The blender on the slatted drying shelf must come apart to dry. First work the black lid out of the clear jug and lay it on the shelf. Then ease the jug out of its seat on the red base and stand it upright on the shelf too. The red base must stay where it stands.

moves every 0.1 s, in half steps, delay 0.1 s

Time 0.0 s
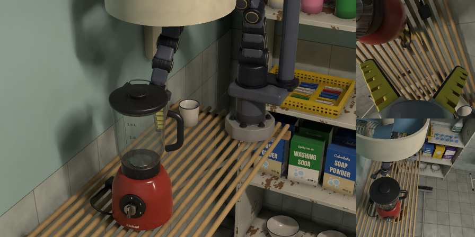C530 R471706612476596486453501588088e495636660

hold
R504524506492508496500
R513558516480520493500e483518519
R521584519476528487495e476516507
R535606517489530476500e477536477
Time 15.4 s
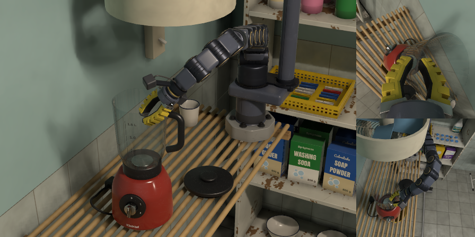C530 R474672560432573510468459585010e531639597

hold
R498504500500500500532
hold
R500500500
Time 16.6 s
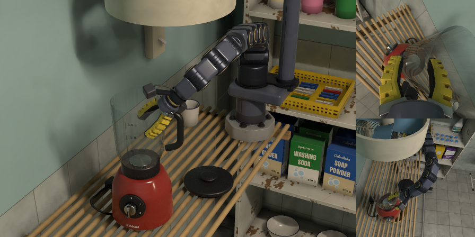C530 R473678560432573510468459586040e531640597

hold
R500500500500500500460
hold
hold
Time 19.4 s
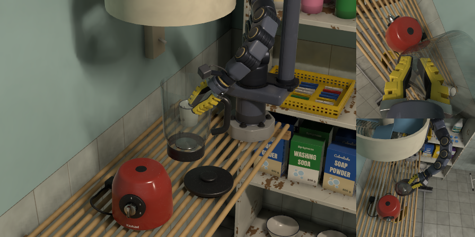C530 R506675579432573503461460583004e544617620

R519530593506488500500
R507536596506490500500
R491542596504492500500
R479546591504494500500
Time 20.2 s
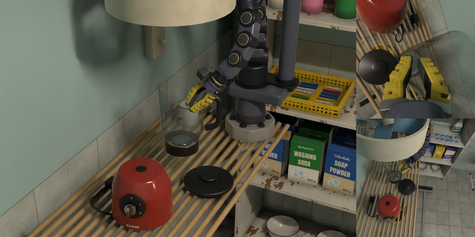C530 R500697615432573496452460578004e536618640

R449564532504508502500
R461564523504508500500
R502494502504500500500
R500494500
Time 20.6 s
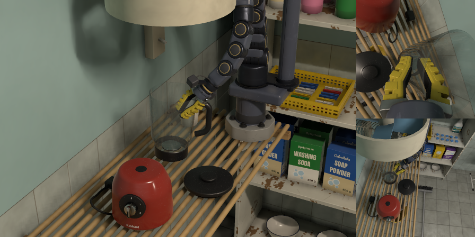C530 R496701617431573496453459578004e536620638

hold
R498496502502502502500
hold
R502498500504500500500
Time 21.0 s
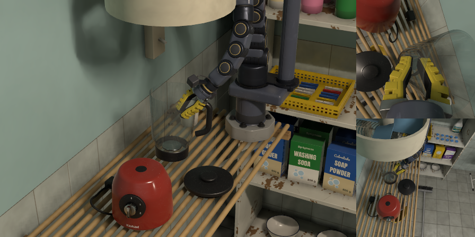C530 R496701617431573496453460579004e536620638

hold
hold
R500496500
Re514500496
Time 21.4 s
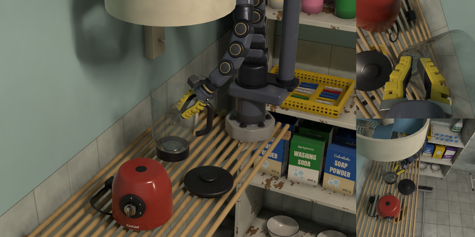C530 R497701617432573496453459578004e536620638

hold
Re528500491
R500496500e500500500
Re484500507
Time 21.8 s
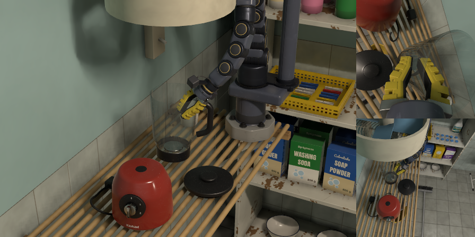C530 R497701617432573497453459578004e538620637

R502498500
R504504506
R508510510
R512518514502502500500
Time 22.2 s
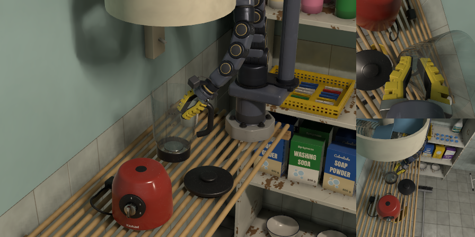C530 R498702618432573497453460578004e538621637

R513526516502504502500
R513532516502504502500
R510536512502504500500
R508534508
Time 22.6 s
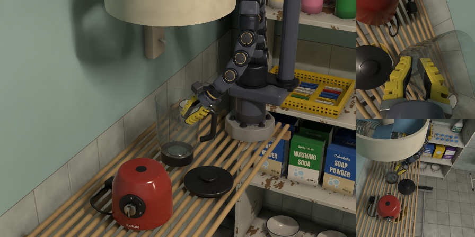C530 R500708620432573497455460580004e541624634

R504528506
R502518502
R502514502
R502508500
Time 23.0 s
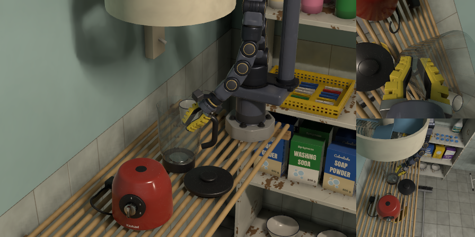C530 R500714621432573498455461580004e544630628

hold
hold
hold
R500504504
R500508504500500500534
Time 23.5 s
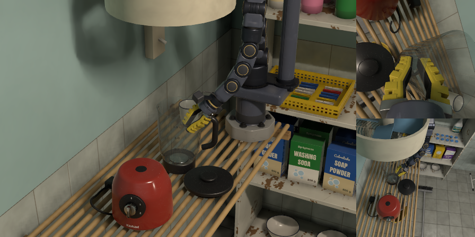C530 R500714621432573498455460580004e543630628

R500510504
hold
hold
R502496498
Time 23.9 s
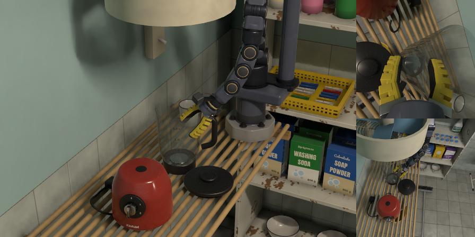C530 R500716621432573498455460580042e544632627

R514484500
R530468499
R548452496
R558444494500500500532
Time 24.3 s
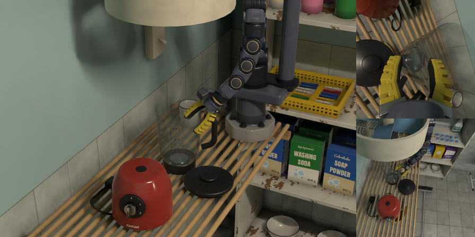C530 R506709621432573498455460580042e544625633

R562444492
R560450490500502500540
R550458488
R538470489
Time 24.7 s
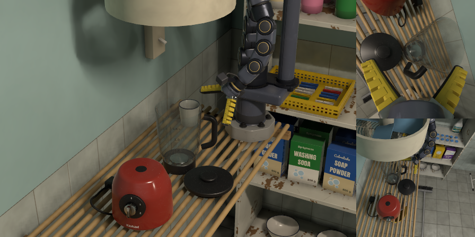C530 R519699619432574498455461580088e545618639

R522484493
hold
hold
hold
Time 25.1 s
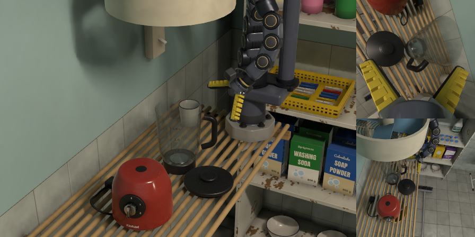C530 R522697618432573498455461580088e546618640

hold
hold
hold
hold
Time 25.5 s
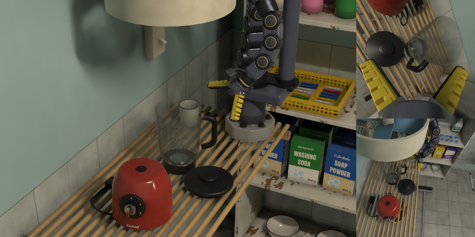C530 R522697618432573498455461580088e546618640

hold
hold
